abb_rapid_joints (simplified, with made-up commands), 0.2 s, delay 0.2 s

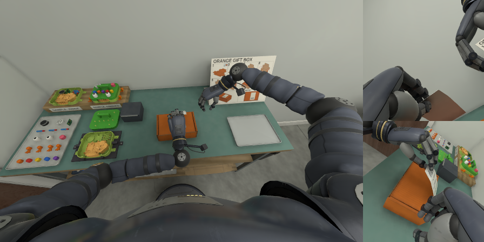R joints 69 48 -77 84 110 -68 -60, 527 -192 166, -9 0 -100, 4 100 0, 20, tips 15 29 124, 21 65 126, 4 64 125, -12 65 122, -27 67 109. L joints 30 14 -85 102 -68 -86 90, 493 -34 177, 88 2 -47, -47 -1 -88, 0, tips 15 -42 123, 21 -53 125, 4 -53 125, -12 -49 121, -28 -50 110. Torso joints 770. Base. Head -6 56. Camera 121 -8 669, 56 -6 -83, -10 -99 0
T_ROB_R: MoveAbsJ [68.6,48.1,-77.0,84.0,110.4,-68.3,-59.5], v10, fine, tool0;
T_ROB_R: g_MoveTo 20.3;
T_ROB_R: Set_thumb [14.9,29.3,124.4];
T_ROB_R: Set_index [21.0,64.8,125.5];
T_ROB_R: Set_middle [4.2,64.2,125.3];
T_ROB_R: Set_ring [-12.4,65.0,121.7];
T_ROB_R: Set_little [-27.1,67.0,109.4];
T_ROB_L: MoveAbsJ [29.9,13.9,-85.1,101.9,-68.3,-85.8,89.7], v10, fine, tool0;
T_ROB_L: g_MoveTo 0.0;
T_ROB_L: Set_thumb [15.3,-41.9,123.5];
T_ROB_L: Set_index [21.2,-52.8,125.0];
T_ROB_L: Set_middle [4.3,-53.0,124.9];
T_ROB_L: Set_ring [-12.0,-49.3,121.1];
T_ROB_L: Set_little [-28.0,-50.4,109.6];
Set_torso [769.6];
Set_base [0.0,0.0,0.0];
Set_head [-6.0,55.9];

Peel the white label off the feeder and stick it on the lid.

T_ROB_R: MoveAbsJ [68.5,48.1,-76.9,83.9,110.5,-68.3,-59.6], v10, fine, tool0;
T_ROB_R: g_MoveTo 20.1;
T_ROB_R: Set_thumb [15.2,29.8,123.9];
T_ROB_R: Set_index [21.0,65.1,125.7];
T_ROB_R: Set_middle [4.2,64.4,125.3];
T_ROB_R: Set_little [-27.2,66.8,109.4];
T_ROB_L: MoveAbsJ [29.8,13.3,-85.0,101.3,-68.3,-85.7,89.7], v20, fine, tool0;
T_ROB_L: Set_thumb [16.2,-52.1,119.8];
T_ROB_L: Set_index [20.5,-45.1,122.0];
T_ROB_L: Set_middle [4.6,-49.4,123.4];
T_ROB_L: Set_ring [-11.7,-48.6,120.4];
T_ROB_L: Set_little [-27.8,-50.9,109.6];
Set_base [-0.2,0.0,0.0];
